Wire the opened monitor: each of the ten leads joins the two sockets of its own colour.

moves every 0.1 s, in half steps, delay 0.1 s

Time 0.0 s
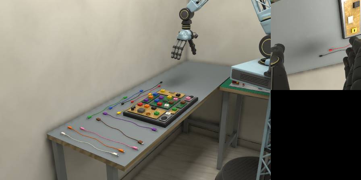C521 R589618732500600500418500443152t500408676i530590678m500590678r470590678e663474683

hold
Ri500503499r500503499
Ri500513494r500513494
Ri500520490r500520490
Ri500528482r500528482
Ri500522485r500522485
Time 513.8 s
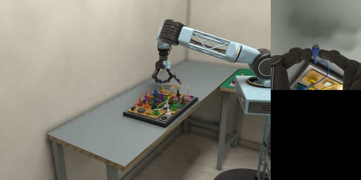C521 R549670728499600501600501500012t500480658i530622659m500515659r470625657e549560619

R484514465498480501500e495496474
R494514483498492501500
hold
hold
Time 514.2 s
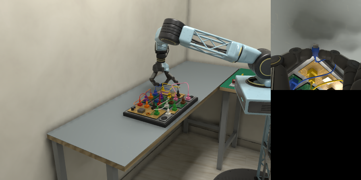C521 R545672719499600500598501518012t500480658i530622659m500515659r470625656e548559612

R500498500
hold
R500500500
R500504500
R499508498
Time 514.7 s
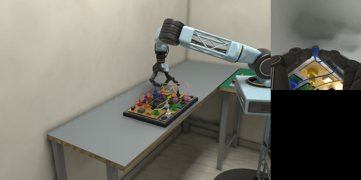C521 R544673719499600500598500517012t500480658i530622659m500515659r470625656e548559612

R499514498502500499500
R501518497506500498500
R501520496513500500500
R499520496521500499500
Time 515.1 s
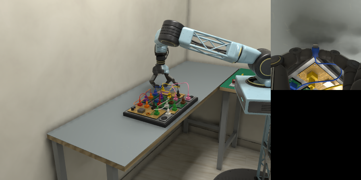C521 R545676719500600503598499517012t500480658i530622659m500515659r470625656e548560611

R499518496529500498500
R499516498535502498500e485532419
R501516497535502498500
R501512497532502500500
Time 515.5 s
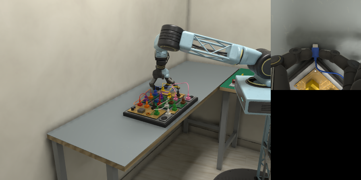C521 R545680719501597524599495516012t500480657i530622659m500516660r470625656e546564599

R501508497523502500500
R499506498515502499500
R499504498508500499500
hold
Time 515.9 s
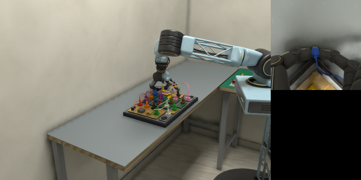C521 R545681719501593538599493515012t500480657i530622659m500516660r470625656e544569588

hold
Ri500502498r500499501
R500500500t500512494i500498501m500481489r500494505
R500496506497502499500t500520489i500494505m500470479r500493506
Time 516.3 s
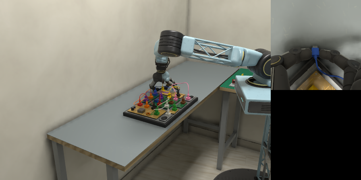C521 R544681719501592538599493515011t500480657i530622659m500515660r470624658e544569587

R500490513494502500500t500523486i500492506m500466475r500493506
R497480522484500501500i500492506r500492506
R494472532471498502500i500492506r500492506e508476584
R494468538460498501500i500492505r500492506
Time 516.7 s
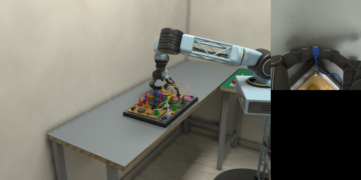C521 R544677723501596528599495515010t500482657i530613666m500515659r470614665e545566597

R495470535456498500500i500492505r500492505
R497474528463498502500i500492505r500492505
R498480518473500503500i500492505r500492505
R498490507485500501500i500492505r500492505
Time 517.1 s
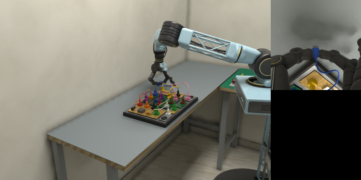C521 R543673728500600504599499517010t500482657i530605671m500515659r470606671e548562615

hold
hold
Ri500509494r500509494
Ri500519488r500519488
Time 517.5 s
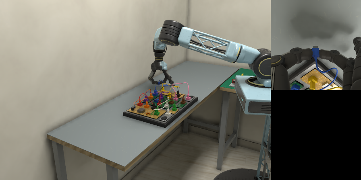C521 R543672728500600500599500517010t500482657i530598675m500515659r470600675e549562620

Ri500521486r500520486
Ri500520485r500517486
hold
Rr500508493
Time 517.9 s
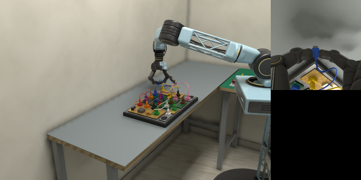C521 R543672729500600500599500517010t500482657i530622659m500515659r470618663e549561620

Rr500508493
Rr500508493
hold
hold
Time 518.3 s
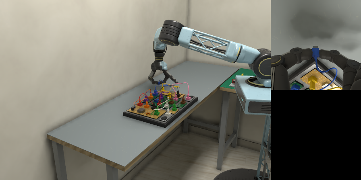C521 R543672729500600500599500517010t500482657i530626656m500515659r470626656e549561620

R499488492498502501500
R498472482497506499500
R494446464495512498500e502474470
R492424446493516498500e505460454
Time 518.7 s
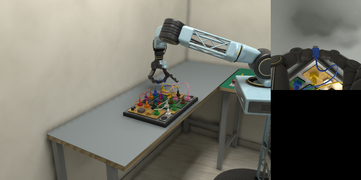C521 R542668726501600499599499514010t500482657i530626656m500515659r470626655e550560619

R491404431489520499500e511446445
R490392421487524498500e516438442
R488396411486528496500e518440437
R487408401484530497500e521442433
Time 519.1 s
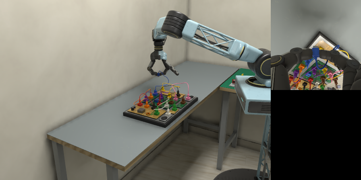C521 R540648711501600492600499497010t500482657i530626656m500515659r470627655e552549607

R484424387481534500500e522448429
R483438377479538501500e525452426
R480454369478540503500e528454421
R482466367478540503500e530458420
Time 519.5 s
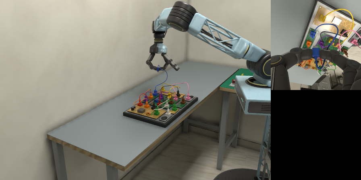C521 R537633686496598480596498472010t500482657i530626656m500515659r470627655e557537591

R482482373479538505500e528464423
R484502385481536507500e526474430
R486536412485528505500e510496450
R490568440491518503500e493520473
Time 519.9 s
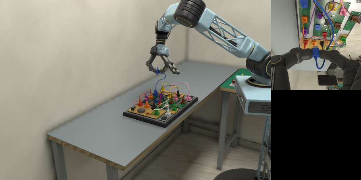C521 R534630661485594471585497447010t500482657i530626656m500515659r470627655e563530574

R494602470494508502500e473542496
R499618490e463558515
R502610499e464558519
R500588500e472550516
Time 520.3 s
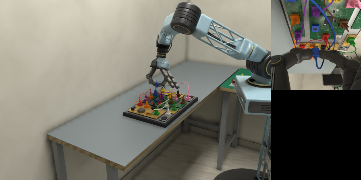C521 R533654655483593468582495442010t500482657i530626656m500515659r470627655e557541573

R502556499e482532510
R500532500e489518506
R500514500
hold
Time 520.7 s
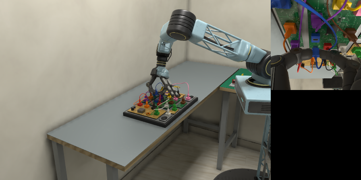C521 R533663655483593468582496443010t500482657i530626656m500515659r470627655e554545574

hold
hold
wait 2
R503504501
R504510501
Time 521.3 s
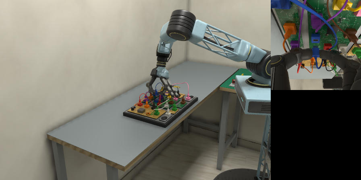C521 R533663655483593468582496442010t500482657i530626656m500515659r470627655e554545574

R506516498
R508520497
R506520498499502498500
R504516499
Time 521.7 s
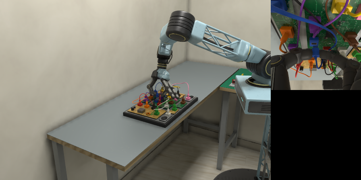C521 R534667655483593469582496442010t500482657i530626656m500515659r470627655e554546575

R500512500500500500500
R500508500
hold
hold
R500500500e497510499
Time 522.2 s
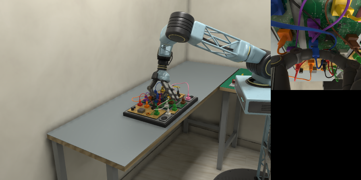C521 R534668655483593469581496442010t500482657i530626656m500515659r470627655e553548575

R498498501
R494498502
R493498504
R495502504
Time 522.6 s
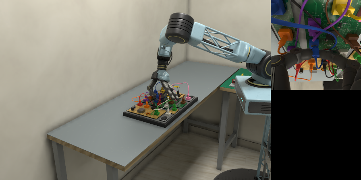C521 R534668655483593469581496442010t500482657i530626656m500515659r470627655e553549575

R498508501
R499514498
R499518498
R499522498
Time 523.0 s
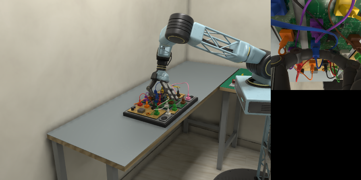C521 R533669655483593469581496442010t500482657i530626656m500515659r470627655e552549575

R499524498
hold
hold
R499508498t500506497i500499501m500480489r500498502
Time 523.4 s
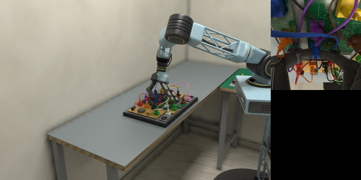C521 R533671655483593469581496442010t500482657i530626656m500516659r470627655e552550576

R499504498t500494501m500507501
R499502498t500489502m500512501
Rt500486502m500517501
R500500500t500487501
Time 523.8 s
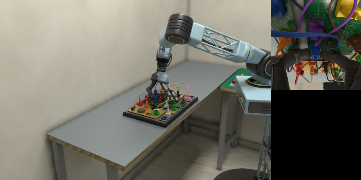C521 R533671655483593469581495442023t500476658i530625657m500522659r470625657e552550576

R501494502t500490500m500506500
R504484505e501496497
R508474510501500497500m500499501e504492492
R511458513507500496500t500499501m500498501e511484482
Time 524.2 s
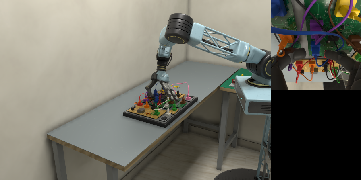C521 R534668656484594469581495442042t500465658i530625657m500530660r470625657e552549575

R512446517513500494500t500501501m500497500e515478469
R514440516516502490500t500503501e517480458
R512444515518502490500t500505500e516486454
R508458512514500491500t500505500m500499500
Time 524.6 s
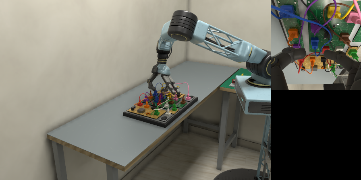C521 R536656660489597479581497441038t500467658i530625657m500528660r470625657e556545568

R504472507511500494500
R501488504
Rt500502499
hold
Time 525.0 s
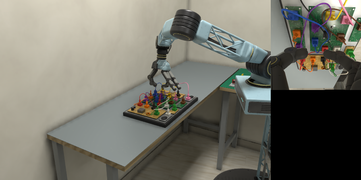C521 R537653661491598484581498441034t500470658i530625657m500527660r470625657e557544564

hold
R502490499
R503474501
R501452502e513478494
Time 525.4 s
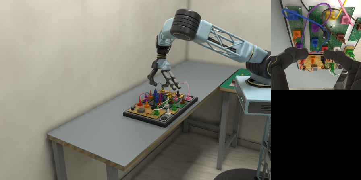C521 R537650661491598484581498441033t500471658i530625657m500527660r470625657e558542564

R500432500e518472492
R502416499e525462492
R508410504e528458495
R522424514e523460507
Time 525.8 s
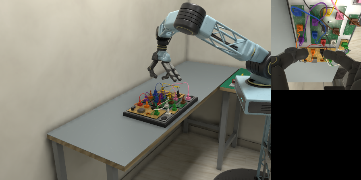C521 R538634661491598484580498441033t500471658i530625657m500527660r470625657e563535562

R538448523498500501500e515468520
R559476535496502501500e507474538
R574496544494504502500e501480551
R585512549494504502500e498484562
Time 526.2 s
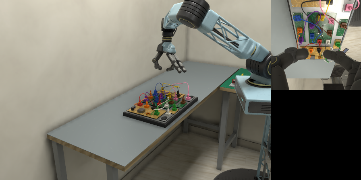C521 R549627668489598482580497440033t500471658i530625657m500527660r470625657e565529569

R587520550496504501500e496490567
R585528551496504501500e492496570
R582532548496504501500e490500575
R572544543496504501500e487510572
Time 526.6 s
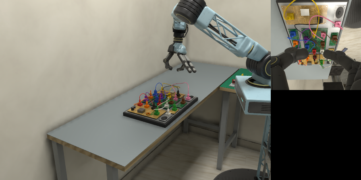C521 R565631677487597479578497438033t500471658i530625657m500527660r470625657e564527580

R558554533e484518565
R538562523500502500500e483526548
R521560512e482530534
R510550505
